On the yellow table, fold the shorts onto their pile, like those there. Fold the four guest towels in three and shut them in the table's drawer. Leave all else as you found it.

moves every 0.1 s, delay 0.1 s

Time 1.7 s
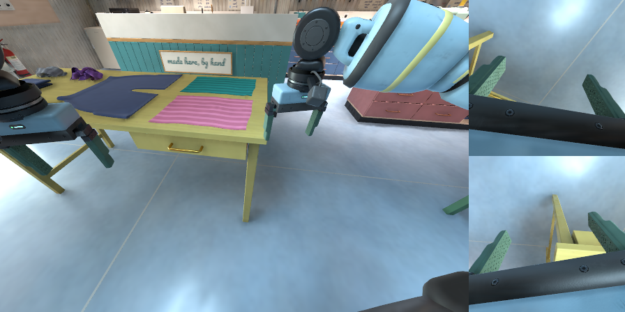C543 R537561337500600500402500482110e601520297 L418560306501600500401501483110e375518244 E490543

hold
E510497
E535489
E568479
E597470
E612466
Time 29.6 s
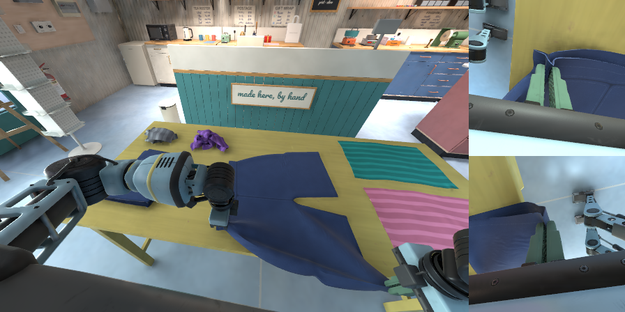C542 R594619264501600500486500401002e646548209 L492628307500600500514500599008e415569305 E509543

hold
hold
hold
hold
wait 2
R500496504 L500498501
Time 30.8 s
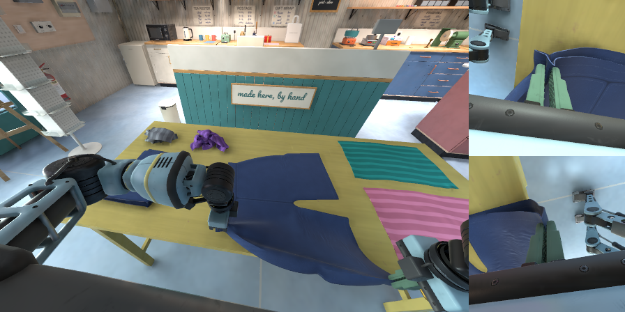C543 R595612269500600500486500401002e646549214 L492625307500600500514500599008e415568306 E509543

R502480518 L500493506
R502480518 L500493506
R501480518 L500493506
R501480518 L501493507
R501481518e499496515 L501493507
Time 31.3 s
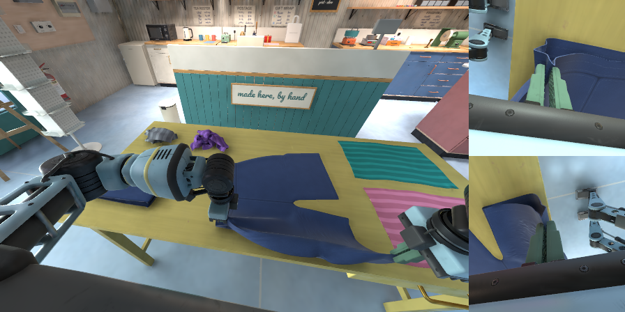C543 R596601279500600500486500401002e645549222 L492621311500600500514501599008e415566306 E509543

R502481517 L500493506
R502480517 L500493506
R501481517 L500494506
R501485514 L500495505
R501489510 L500496504
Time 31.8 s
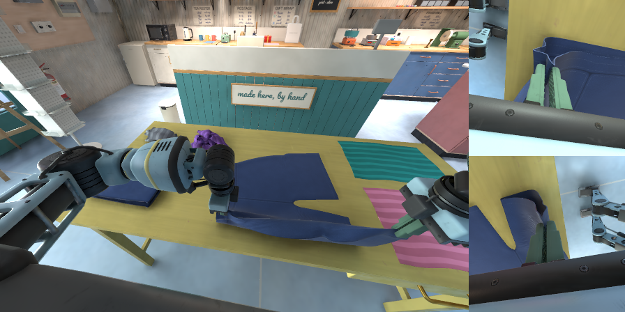C543 R596590289500600499486499401002e644548231 L492618314500600500514501599008e416564307 E509543

R501494505
hold
R500500500 L500500500
hold
R500500500500499501500
hold
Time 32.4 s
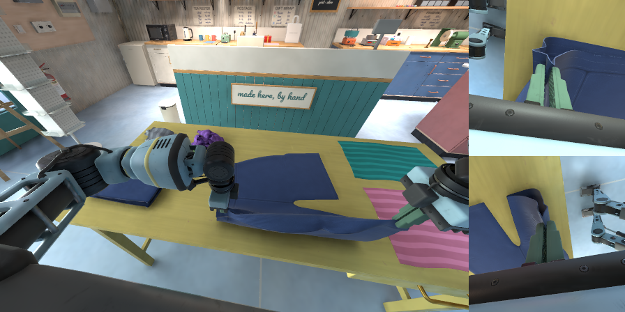C543 R596588291500600500486500401002e644548232 L492617315500600500514500599008e416563307 E509543

hold
hold
B502500500
B510500500
B524500500
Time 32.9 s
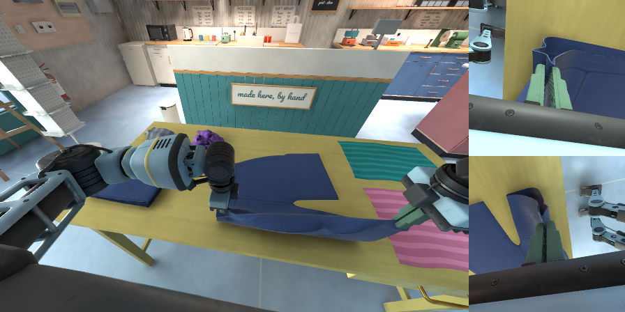C542 R597588291499600500487500401002e644548233 L492617315500600500514500599008e416564308 E509543

B538500500
B550500500
B556500500
B558500500
B555500500
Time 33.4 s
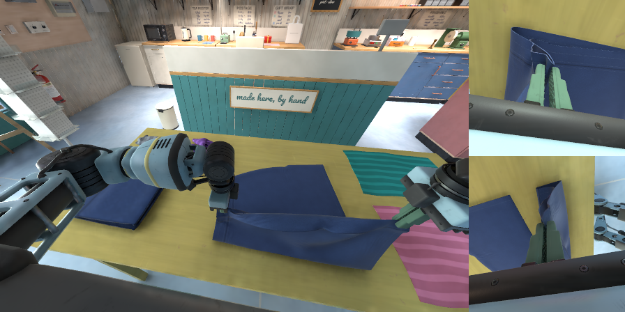C543 R597589291499600500487499401002e644547231 L492617315500600500514500599008e416563307 E509543

B548500500
B537500500
L500499498501500500500 B524500500
hold
hold
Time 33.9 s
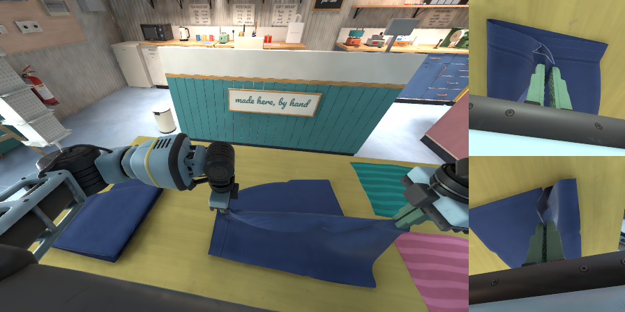C543 R596589290499600499487499401002e643547230 L492617315500600500514501599008e416563306 E509543

hold
hold
hold
hold
hold
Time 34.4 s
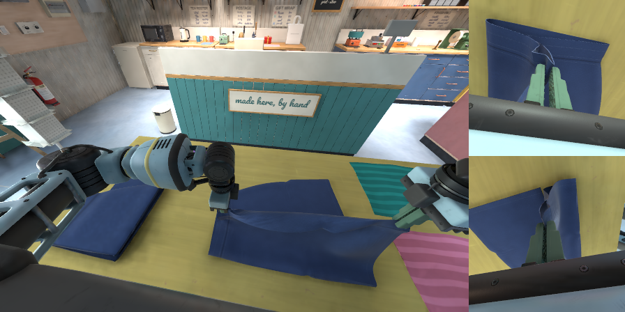C543 R597589291499600500487499401002e644547231 L492617315500600500514500599008e416563307 E509543

hold
hold
hold
hold
hold
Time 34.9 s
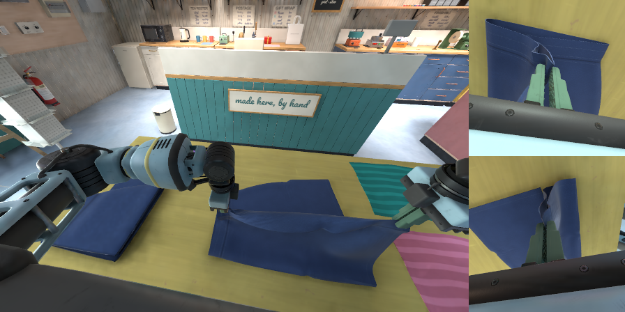C543 R597588291499600500487500401002e644548232 L492617315500600500514500599008e416563307 E509543

hold
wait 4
R500501505 L500501501
R501503511 L500502503
R501505517 L500503505
R501507521 L499503505500499500500
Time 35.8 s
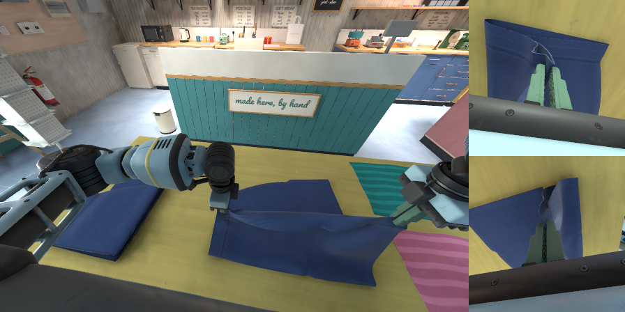C543 R597589294499600499487499401002e643548235 L492618316500600500514500599008e416564307 E509543

R502508523500499500500 L499504505
R502508523 L499504506
R502509522 L500504506
R501509521501499499500 L500504505500499500500
R501510521 L499504505
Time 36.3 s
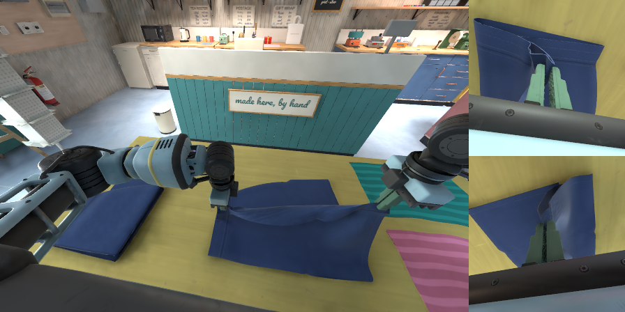C543 R598595307500600499488499401002e639551244 L492620319500600500512500599008e416565307 E509543

R501510521 L499504505
R502510521 L500505505
R502511520 L500505505500499500500
R502512519 L500505505
R501511519500499500500 L500504505
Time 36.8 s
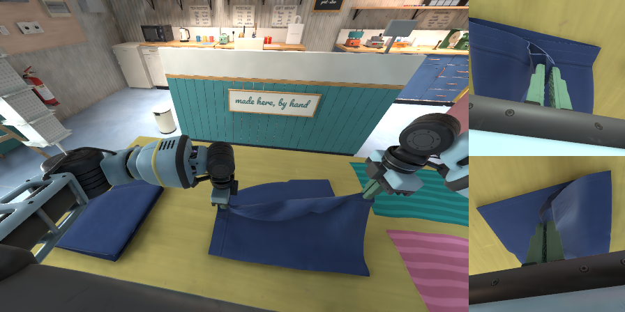C543 R599600318500600499488499401002e635554252 L491622322500600500511500599008e417566307 E509543

R501511519e492501513 L500504504
R502512518 L499504504500499500500
R502513518 L499505504
R501514517 L500505504
R502514518 L500505504
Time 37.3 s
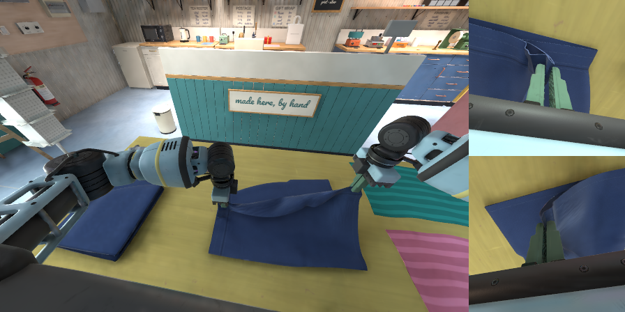C543 R599607328500600499489499401002e630557259 L491625324500600500510500599008e417567307 E509543

R502514517 L500505504
R501515516 L500505504
R501515516 L501505504
R502517516 L501505504
R502518516 L500505504
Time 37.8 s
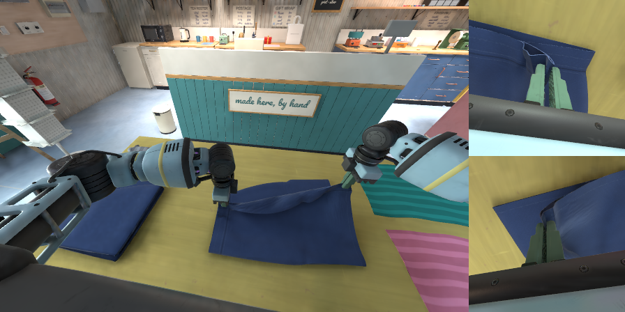C543 R600616337500600499489499401002e624560266 L492628327500600500510500599008e418568307 E509543

R501518515 L500506503
R501518515 L500506503
R502519515 L500505504
R502518514 L500505504
R501515510 L500505503
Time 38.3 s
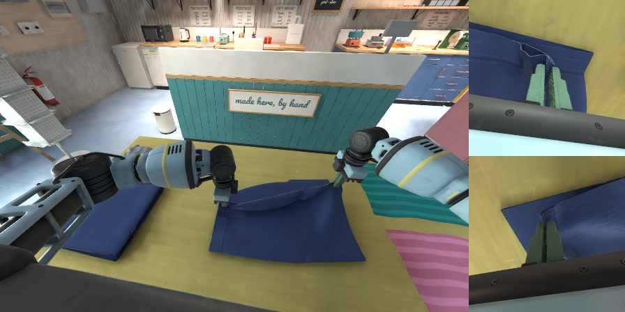C543 R601626345500600499489499401002e617565272 L492631329500600500510500599008e419569306 E509543

R501511507501500499500 L500503502
R501505504
hold
hold
R500500500
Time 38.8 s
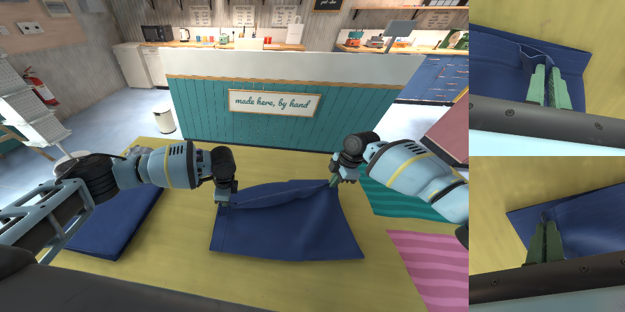C543 R601630348500600500489500401002e615566273 L492632329500600500510500599008e419570306 E509543

L500501500
hold
hold
R500502503 L500501502
R500504506 L500502505
R500506508 L501504509
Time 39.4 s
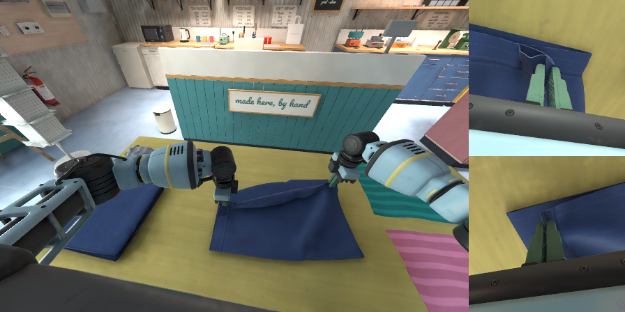C542 R601631349500600500489500401002e613566274 L492633330500600500510500599008e419570306 E509543

R500508510 L501505512
R500509512501499500500 L501506512
R501509512 L501506511
R501507509 L501505510
R500505506 L501503507
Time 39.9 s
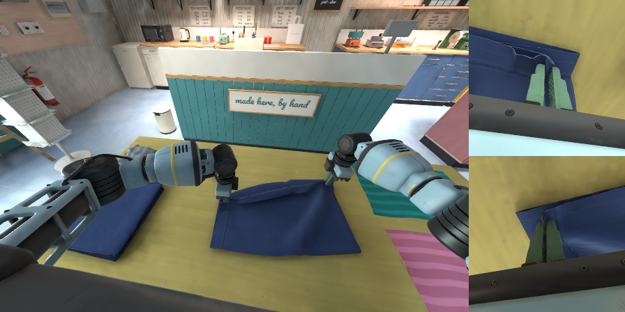C543 R601635355500600500490500400002e606567279 L492636336500600500510500599008e422571307 E509543

R500502504 L501501504
hold
R500500500
hold
hold
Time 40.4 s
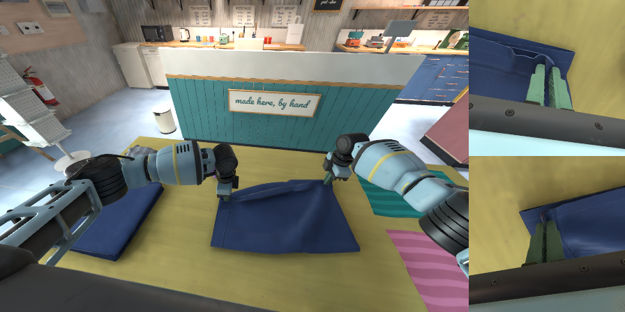C543 R601636356500600500490500400002e605568280 L492636337500600500510500599008e423571307 E509543

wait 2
R501500502501500500528 L500500501500500500522
R501500504502500500500 L500500503
R501500505503500500500 L501500504
R501500504503500500500 L501500504
R501500504503500500500 L500499504
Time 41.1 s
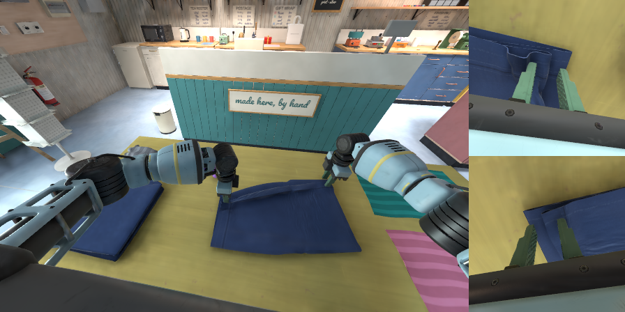C543 R602636357500600504490504401030e605568279 L493636339500600500510500599030e424571307 E509543

R501501504503500499500 L500499503
L500500502
R500500501
hold
hold
R501500507502501500500 L501500506
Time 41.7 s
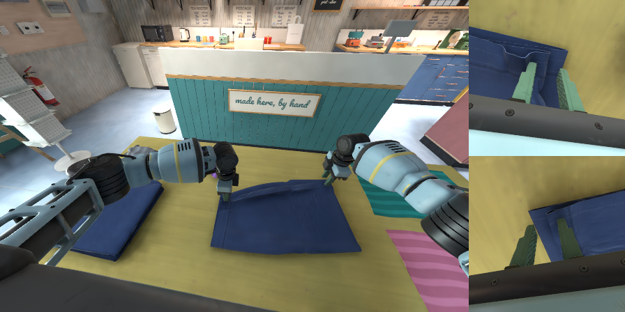C543 R602636359501600507490507401030e606568279 L493636340500600500510500599030e424571307 E509543

R502500515505501500500 L503500513
R502500521509500499500 L504500518
R503499523511500498500 L504500520500501499500
R503497519509500498500e499497501 L503498518
R502493514507500499530e503495500 L502495513501500500530e508493503
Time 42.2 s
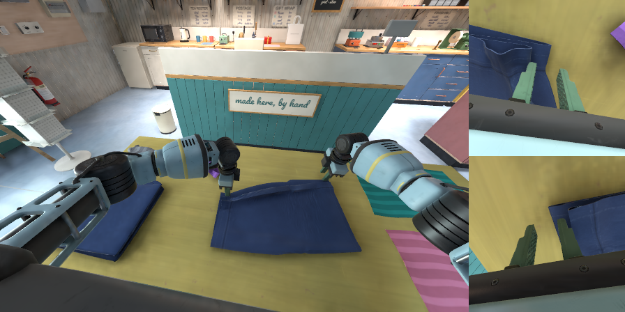C543 R603636368503598520490520403030e603568281 L494636348501600500511500599030e430570308 E509543

R502486508504502500500 L501487509501499500500
R502481503501504500500 L501480505501497500500
R502480500499506501500 L499480501500494500500
R502482497497509502500 L498482499500492500500
R503483494497510503500 L497483498500491500500
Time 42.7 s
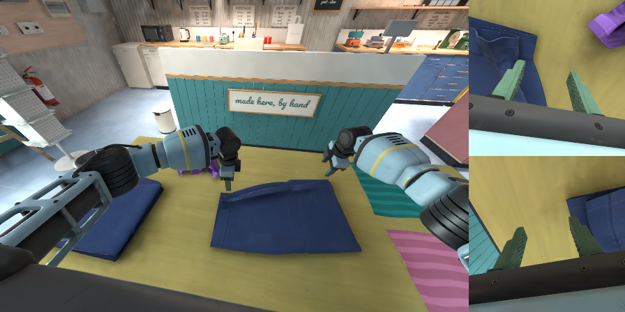C543 R604627370504597523482524404060e604563281 L494627351501600501504499600060e429565309 E509543

R503483492497510503500 L496483497500490500500
R504483490497511502500 L495483495500490500500
R504484488497511502500 L494484493499491500500
R505485485497510502500 L493485492499491500500
R506486483497510502500 L492485491500491500500
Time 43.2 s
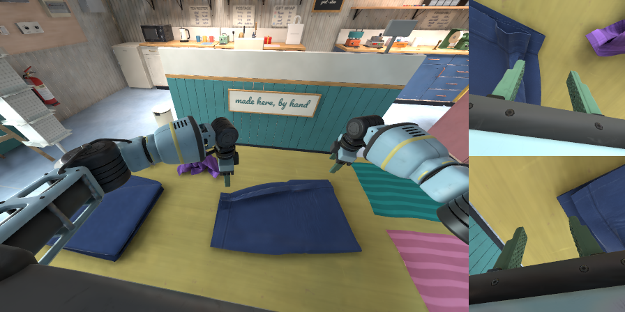C543 R606618365504598517462517409060e610560278 L492618348501600500486500599060e424562309 E509543

R507486480496511503500 L491485488500491500500
R506487478496510503500 L490487486500491500500e485492498
R506488476497510502500 L489488484500491500500
R507489474497510502500 L489488483500491500500
R507492477497508502500 L491492484499493500500
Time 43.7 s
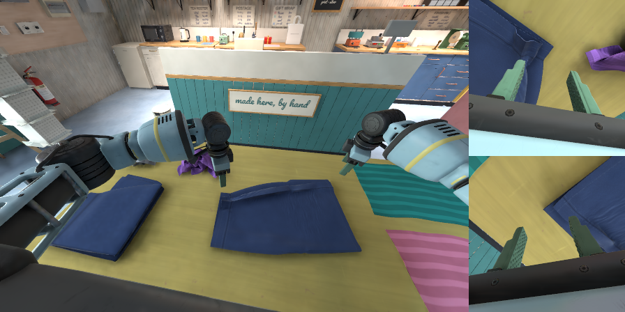C543 R610611353502599511444510418060e621558270 L486611341501600501469499595060e415559308 E509543

R505494483498506502500 L492494488499495501500
R502497491 L496498493
L499499498500499500500
L500500500
hold
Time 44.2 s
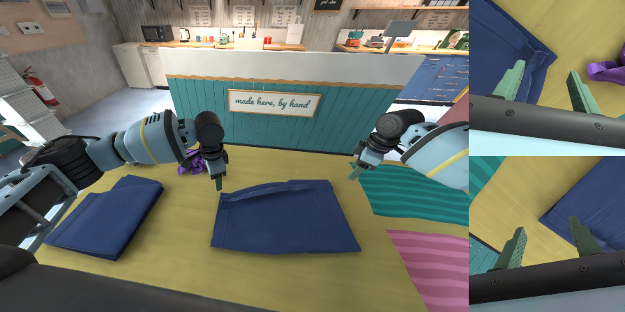C543 R612609347501600509438507422060e624558267 L484609336500600501463500593060e413559307 E509543

R499500500500501500520e501496501 L501500500500499500520
R491501498500503500500 L504500497500496500500
R481500496500505500500 L508500493500493500500
R470501493499507500500 L513501490500489500500
R462502491499510501500 L517502488500485500500
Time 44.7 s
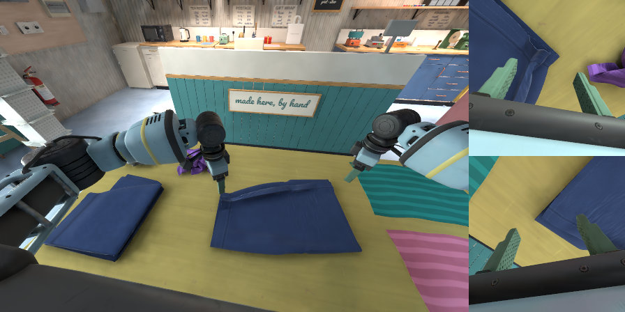C543 R606608346501600508434507425080e624557267 L486608334500600501456500590080e415559308 E509543

R461504491499511501500 L518503487499484500500
R463504491499511501500 L517504487499484500500
R464506492498511501500 L516505488500483500500
R466506492498511501500 L515506489500483500500e511503501
R469507493499511501500 L513507489500484500500
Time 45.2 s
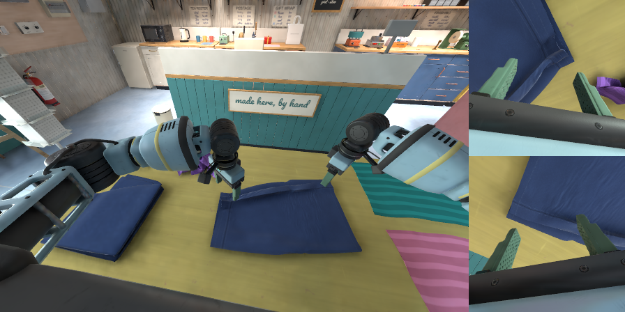C543 R585611341502600506420505441080e619561270 L496611328500600500430500571080e422562309 E509543

R472508493499511501500 L513508490500484500500
R474510493499511500500e491505507 L512510491500484500500
R476510495499511500500e491504507 L511510492500483500500
R478511495499512501500 L510511492500483499500
R481512495499512501500 L508511494500484499500
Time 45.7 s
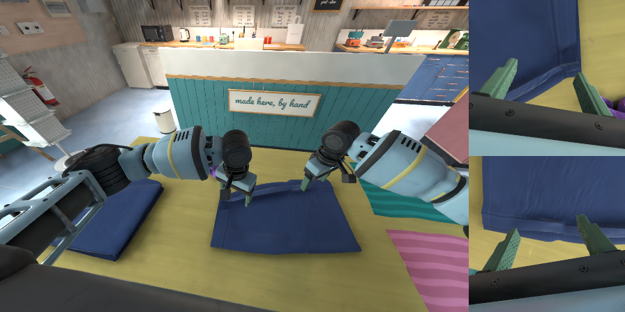C543 R570616337502600504409503459080e615564274 L503616323500600500411500546080e428567309 E509543

R483512496499511501500 L507511495500484500500
R485513497499511501500 L507513494499483500500
R488514497499511501500 L505514496500483500500
R491515497499511501500 L504515497500484500500
R493515498499511501500 L503516498500484500500e503508498
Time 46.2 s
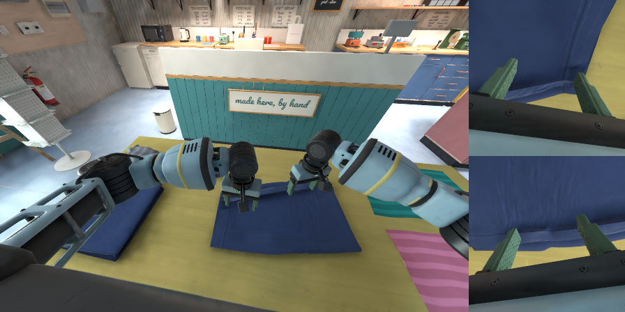C543 R562623335501600501402501480080e610569275 L506623320500600500401500516080e431573307 E509543

R495517499499510500500 L502517498500484500500
R498522500499507500500 L501521499500487500500
R500525500 L501525500500490500500
R500524500500501500500 L500524500500493500500
R500519500 L500519500500495500500
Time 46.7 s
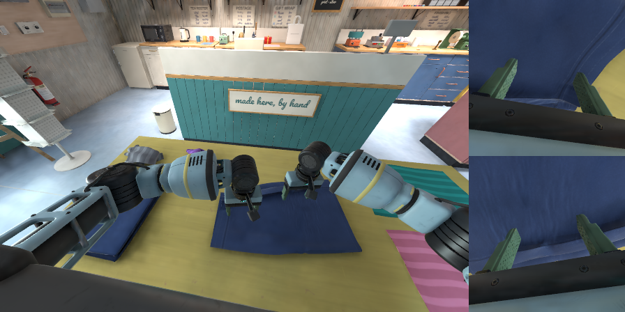C543 R561635335500600500400500493080e608575275 L507634319500600500400500491080e432579305 E509543

R500511500 L500511500
hold
R500500500
hold
R500500501 L500500500
R500500506 L499500505
